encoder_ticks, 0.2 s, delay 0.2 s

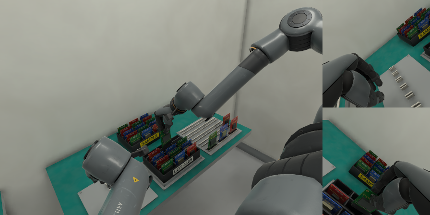R joints 104 19 -113 89 55 -44 100, 594 160 151, 5 2 -100, 95 31 5, 0, tips 16 40 123, 24 53 125, 6 54 124, -13 42 56. L joints -50 82 25 136 36 -48 63, 435 417 177, 7 2 -100, -97 -24 -8, 10, tips 16 -34 123, 25 -60 124, 6 -60 124, -13 -40 67. Torso joints 692. Camera 1 404 643, 79 -32 -52, -42 -90 -9
3234,2262,760,3062,2669,1549,3185,0,16,40,123,24,53,125,6,54,124,-13,42,56,1474,2983,2328,3601,2453,1499,2763,10,16,-34,123,25,-60,124,6,-60,124,-13,-40,67,692

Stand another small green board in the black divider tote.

3195,2242,762,3038,2650,1525,3245,0,19,58,116,23,43,121,6,48,121,-13,42,56,1473,2982,2329,3601,2452,1498,2763,9,16,-34,123,25,-60,124,6,-59,124,-13,-40,67,692
